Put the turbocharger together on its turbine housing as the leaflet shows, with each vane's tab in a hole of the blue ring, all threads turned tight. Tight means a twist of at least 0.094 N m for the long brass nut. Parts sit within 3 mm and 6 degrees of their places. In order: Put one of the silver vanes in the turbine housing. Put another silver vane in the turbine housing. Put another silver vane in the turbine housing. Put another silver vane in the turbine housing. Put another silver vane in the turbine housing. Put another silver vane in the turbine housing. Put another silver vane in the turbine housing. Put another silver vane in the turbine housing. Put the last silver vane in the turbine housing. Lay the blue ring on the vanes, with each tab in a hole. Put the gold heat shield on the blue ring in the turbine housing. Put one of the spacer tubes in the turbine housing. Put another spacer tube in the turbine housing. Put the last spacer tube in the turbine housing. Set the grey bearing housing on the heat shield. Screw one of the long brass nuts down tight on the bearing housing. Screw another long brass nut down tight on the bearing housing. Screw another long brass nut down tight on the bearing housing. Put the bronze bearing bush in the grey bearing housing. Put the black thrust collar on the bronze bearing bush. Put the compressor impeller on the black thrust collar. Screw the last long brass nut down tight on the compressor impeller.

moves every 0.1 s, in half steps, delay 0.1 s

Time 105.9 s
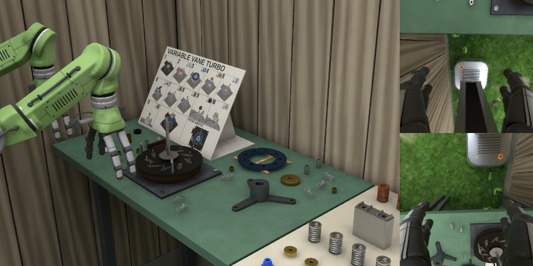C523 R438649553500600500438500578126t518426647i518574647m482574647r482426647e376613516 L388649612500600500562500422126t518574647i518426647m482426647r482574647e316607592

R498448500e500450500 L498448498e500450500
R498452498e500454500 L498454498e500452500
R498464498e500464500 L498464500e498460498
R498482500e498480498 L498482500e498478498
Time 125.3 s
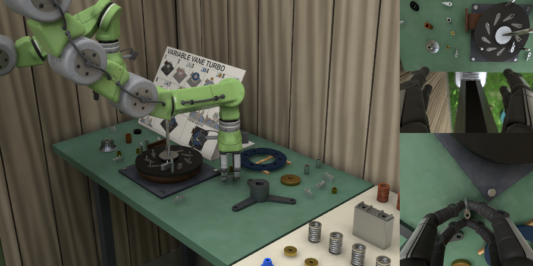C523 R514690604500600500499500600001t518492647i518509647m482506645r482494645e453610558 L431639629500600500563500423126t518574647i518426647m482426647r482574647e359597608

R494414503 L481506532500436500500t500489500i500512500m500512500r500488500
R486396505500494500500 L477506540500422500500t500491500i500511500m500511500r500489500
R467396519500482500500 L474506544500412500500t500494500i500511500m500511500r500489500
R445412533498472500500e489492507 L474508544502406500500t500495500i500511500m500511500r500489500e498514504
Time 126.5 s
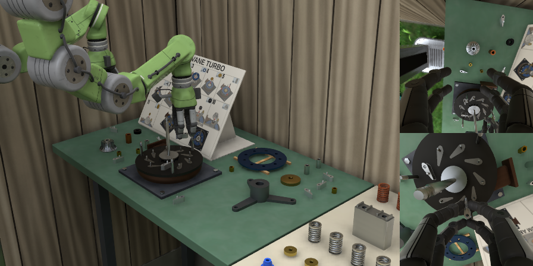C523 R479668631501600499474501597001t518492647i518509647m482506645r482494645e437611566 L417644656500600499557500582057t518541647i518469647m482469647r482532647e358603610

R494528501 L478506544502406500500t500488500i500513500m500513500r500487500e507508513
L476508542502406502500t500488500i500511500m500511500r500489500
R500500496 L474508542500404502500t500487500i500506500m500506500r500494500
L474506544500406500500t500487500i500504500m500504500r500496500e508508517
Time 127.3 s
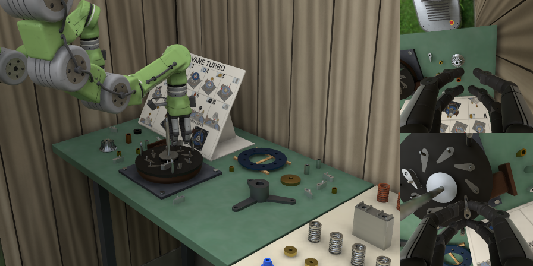C523 R477673632500600500474500597001t518492647i518509647m482506645r482494645e437610566 L407648674500600500435500576001t518514644i518497642m482494643r482506643e361608617

L493500511500472500500t500504503i500488505m500492503r500508503
Lt500502501i500495502m500497501r500503501
Lt500503503i500491504m500493503r500507503
Lt500500501
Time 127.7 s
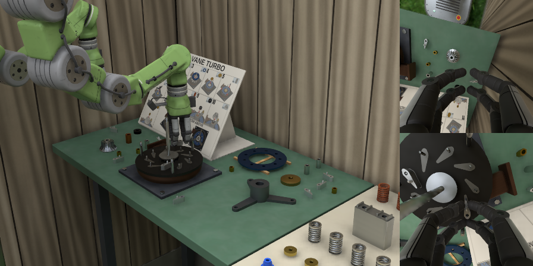C523 R477673632500600500474500597001t518492647i518509647m482506645r482494645e437610566 L406648677500600500422501563009t518515646i518490645m482489645r482511645e361608618

hold
Lm500498500
Li500499500m500499500r500501500
R502498498 L500498496
hold
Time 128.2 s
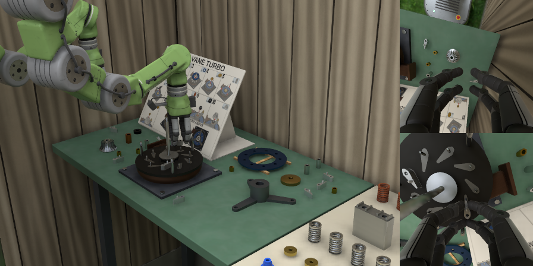C523 R478673632500600500474500597001t518492647i518509647m482506645r482494645e437610566 L406648677500600500423500563013t518514647i518486647m482486646r482514647e361608618

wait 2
R498502496500498500500
R498506496
R498508496
R498506498
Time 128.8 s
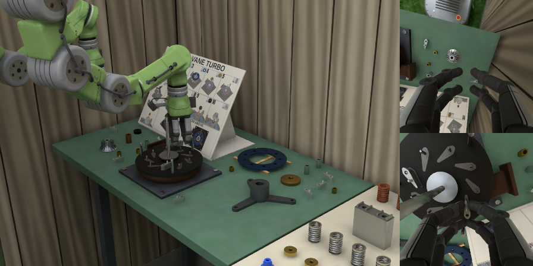C523 R478674632500600500473500596001t518492647i518509647m482506645r482494645e437611566 L406648676500600500423500563013t518514647i518485647m482486646r482514647e361608618

R500504498
R500506498
R500508498
R498510498
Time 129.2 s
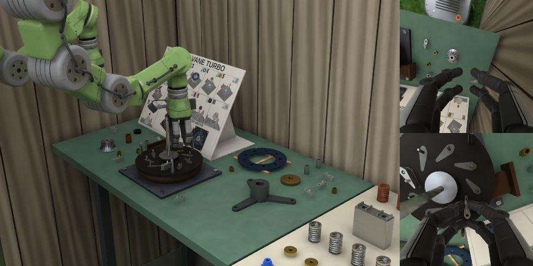C523 R478676632500600500473500596001t518492647i518509647m482506645r482494645e437611566 L406648676500600500423500563013t518514647i518485647m482486646r482514647e361608618

R500510498
R500510498
R500506498
hold
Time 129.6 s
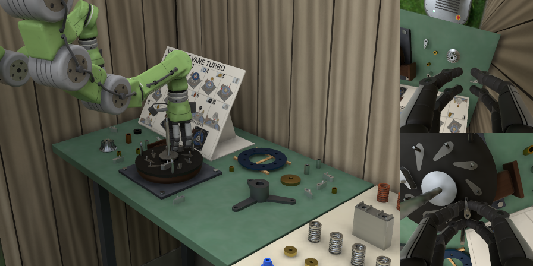C523 R478678632500600500473500596001t518492647i518509647m482506645r482494645e437611566 L406648676500600500423500563013t518514647i518485647m482486646r482514647e361608618

hold
Rt500507497i500489496m500492497r500508497
Rt500502499i500496499m500497499r500503499
Rt500499500i500501500m500501500r500499500
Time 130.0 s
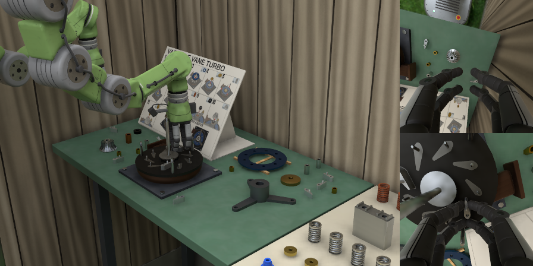C523 R478678632500600500473500596002t518492647i518510647m482506646r482494646e437611566 L406648676500600500423500563013t518514647i518485647m482486646r482514647e361608618

Rt500499500m500501500r500499500
Rt500498500i500502500m500502500r500498500
Rt500498500i500502500m500502500r500498500
Rt500496500i500504500m500504500r500496500
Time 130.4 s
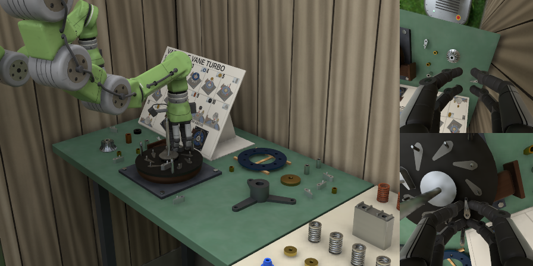C523 R478678632500600500473500596007t518489647i518512647m482508646r482492646e437611566 L406648676500600500423500563013t518514647i518485647m482486646r482514647e361608618

Ri500503499m500505500r500495500
Rm500505501r500495501
hold
hold
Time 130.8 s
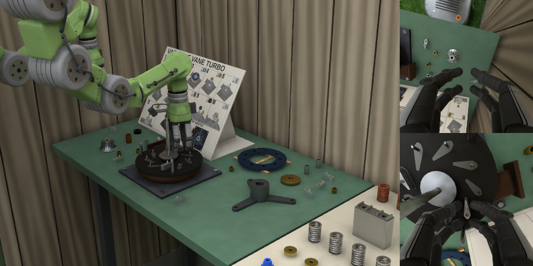C523 R478678632500600500473500596013t518486647i518514646m482514646r482486647e437611566 L406648676500600500423500563013t518514647i518485647m482486646r482514647e361608618

hold
R494480501m500501500r500499500
R485464509500498500500
R463468531500492500500
R436484552500488500500
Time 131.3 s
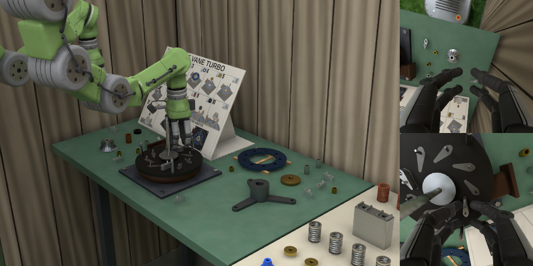C523 R476674633500600500472500596013t518486647i518514646m482514647r482486647e436610567 L406648676500600500423500563013t518514647i518485647m482486646r482514647e361608618

R415496563500486500500 L498498498
R405502562500484500500
R395506543500482500500
R389506518502482500500
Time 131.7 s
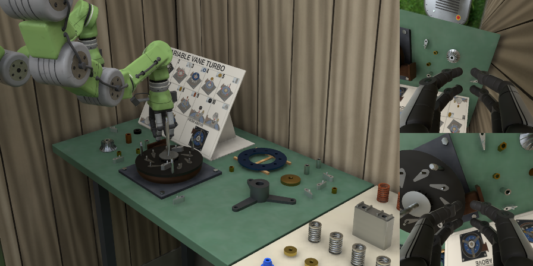C523 R458673646501600499462501593013t518486647i518514646m482515647r482485647e430608574 L406648676500600500423500563013t518514647i518485647m482486646r482514647e361608618

R388508485502484502500
R392508463502484502500
R404516454500484502500
R418524457500488500500
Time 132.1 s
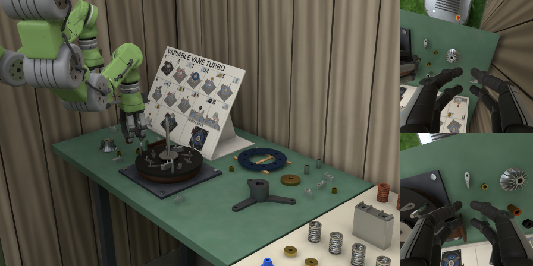C523 R435675643501600500451500587013t518486647i518514646m482515647r482485647e420614566 L406648676500600500423500563013t518514647i518485647m482486646r482514647e361608618

R445534473500492502500
R473536486
R492522495
R498508496500500500500
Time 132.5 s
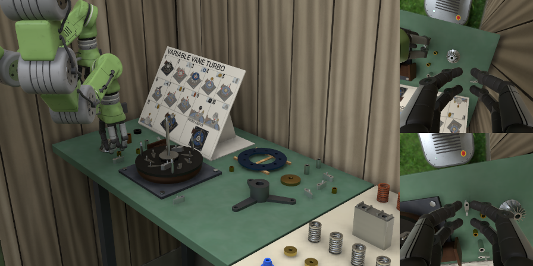C523 R425682639500600500447500585013t518486647i518514646m482515647r482485647e417617562 L406648676500600500423500563013t518514647i518485647m482486646r482514647e361608618

hold
hold
hold
hold
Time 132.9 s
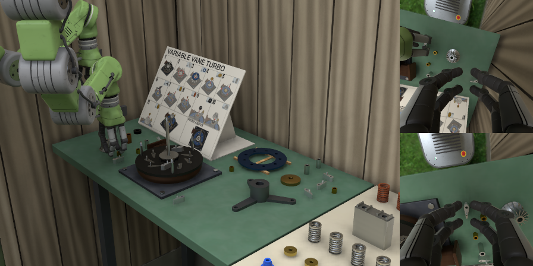C523 R425682638500600500447500585013t518486647i518514646m482515647r482485647e417617561 L406648676500600500423500563013t518514647i518485647m482486646r482514647e361608618

R502516500
R502532500
R500538498
R500532498
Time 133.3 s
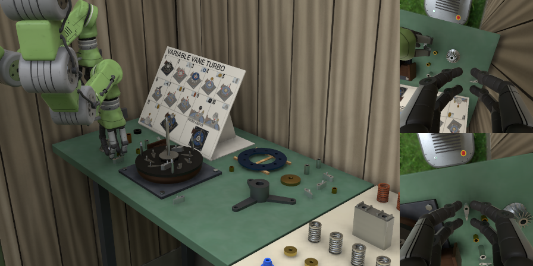C523 R426687639500600500447500585013t518486647i518514646m482515647r482485647e418617562 L406648676500600500423500563013t518514647i518485647m482486646r482514647e361608618

R500518498
R500506496
hold
hold
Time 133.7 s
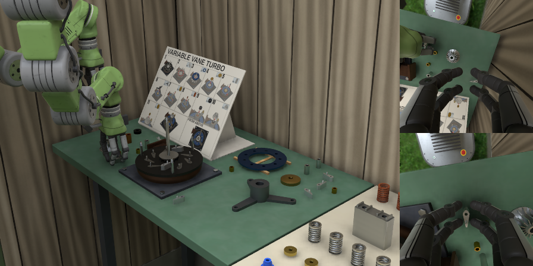C523 R426690639500600500447500585013t518486647i518514646m482515647r482485647e418618562 L406648676500600500423500563013t518514647i518485647m482486646r482514647e361608618

Rt500504500i500498500m500497500r500503500
Rt500506500i500496500m500495500r500505500
Rt500506500m500495500r500505500
Rt500506500i500496500m500495500r500505500
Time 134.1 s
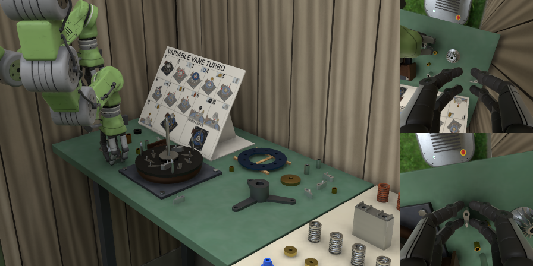C523 R426690639500600500447500585005t518491647i518512646m482511647r482489647e418618562 L406648676500600500423500563013t518514647i518485647m482486646r482514647e361608618

Rt500505500i500496500m500495500r500505500
Ri500496501m500499500r500501500
Ri500495500m500500499r500500499
Rt500502499i500499499m500497499r500504499
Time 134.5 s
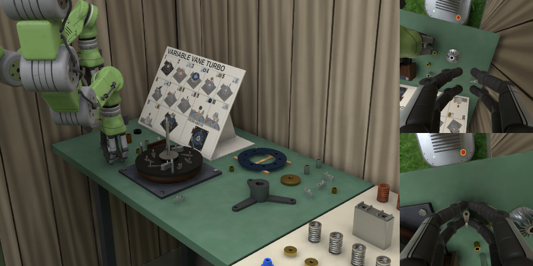C523 R426690639500600500447500585000t518495647i518508647m482510647r482490647e418618562 L406648676500600500423500563013t518514647i518485647m482486646r482514647e361608618

Rt500506498i500494497m500491497r500509497
Rt500505497i500495497m500492497r500508497
Rt500504498
R500496496r500507497
R499476490500504500500
R500456478500514500500
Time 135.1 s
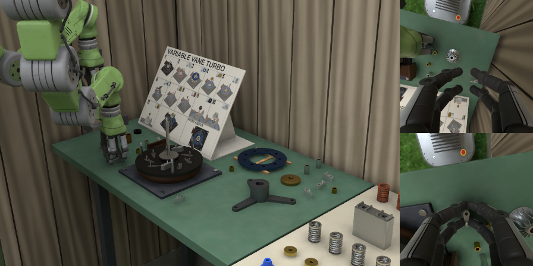C523 R426690639500600500447500585000t518496647i518508646m482509647r482491647e418618561 L406648676500600500423500563013t518514647i518485647m482486646r482514647e361608618

R499448444500536502500i500496498
R504452407500558500500t500503498
R525454389498566500500
R549454393498562500500
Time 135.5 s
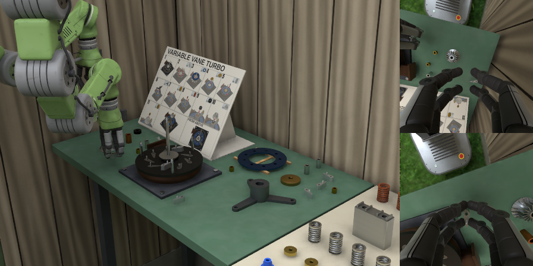C523 R426679626500600501474499597000t518496646i518509646m482509647r482491647e417621546 L406648677501600500423501563013t518514647i518485647m482486646r482514647e361608618

R579456419498544500500
R602460445498524500500
R611468464
R606480473t500503499
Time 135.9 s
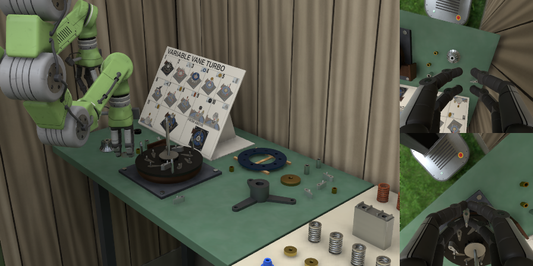C523 R444671610500600501500499600000t518496646i518508646m482509647r482491647e418620539 L406648676500600500423500563013t518514647i518485647m482486646r482514647e361608618

R573506482
R539524489
R514522495
hold
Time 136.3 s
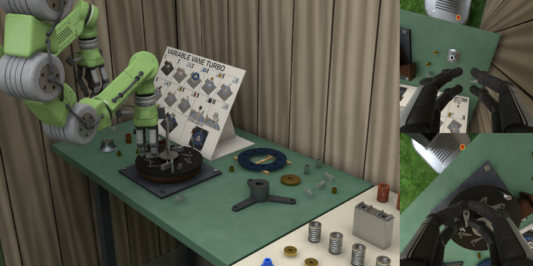C523 R457672608499600500500500600000t518496646i518508646m482509647r482491647e420620540 L406648676500600500423500563013t518514647i518485647m482486646r482514647e361608618

hold
Rt500502498
R500500498i500497498
R500504498500502500500
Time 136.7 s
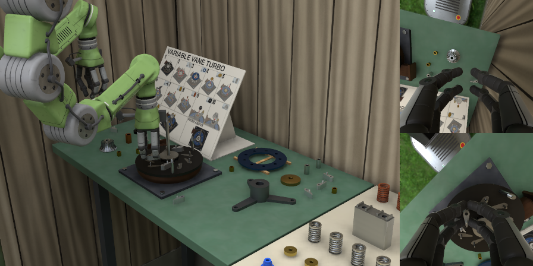C523 R457673607500600500500500600000t518495646i518508646m482509647r482491647e420620540 L406648676500600500423500563013t518514647i518485647m482486646r482514647e361608618

R500506498t500503499i500497499
R500506498
R500504498
R500506498
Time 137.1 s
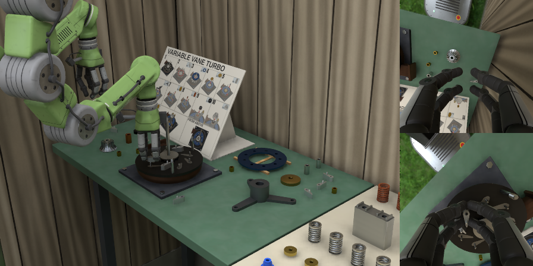C523 R457674607500600500501500600000t518496646i518509646m482509647r482491647e420620540 L406648676500600500423500563013t518514647i518485647m482486646r482514647e361608618

R498506498
R498508498
R500510498
R500512498
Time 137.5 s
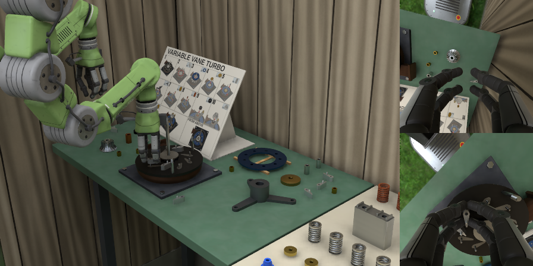C523 R457676607500600500501500600000t518496646i518509646m482509647r482491647e420621540 L406648676500600500423500563013t518514647i518485647m482486646r482514647e361608618

R498512498
hold
hold
hold
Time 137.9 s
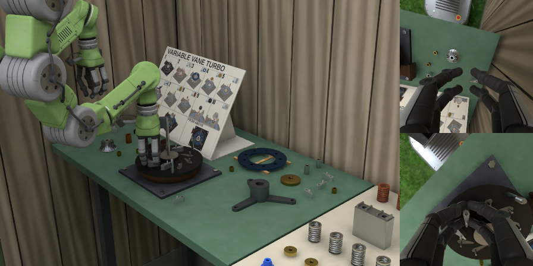C523 R457678607500600500501500600000t518496646i518509646m482509647r482491647e420621540 L406648676500600500423500563013t518514647i518485647m482486646r482514647e361608618

hold
Rt500501499i500497499m500494498r500506498
Rt500496500i500501500m500499499r500501499
Rt500490500i500506500m500504499r500496499
Rt500490501i500507501m500505500r500495500
Rm500505500r500495500
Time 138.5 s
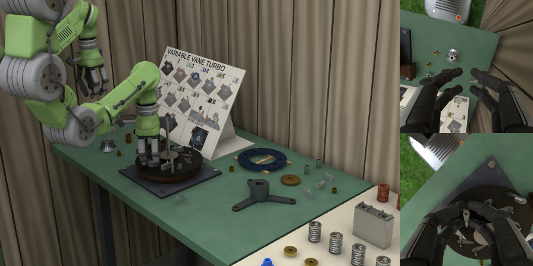C523 R457678607500600500501500600006t518489646i518511646m482511646r482489646e420621540 L406648676500600500423500563013t518514647i518485647m482486646r482514647e361608618

Rr500497500
Ri500501500m500501500
hold
R500500498t500501500i500499500
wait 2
R500476496
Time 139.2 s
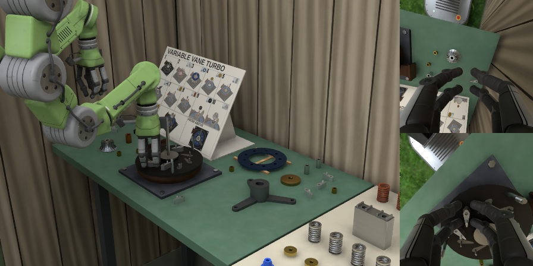C523 R457678607500600500501500600013t518485647i518515647m482515647r482485647e420621540 L406648676500600500423500563013t518514647i518485647m482486646r482514647e361608618

R501456488500498500500
R506454455500494500500
R513466421500490500500
R527482397500480500500
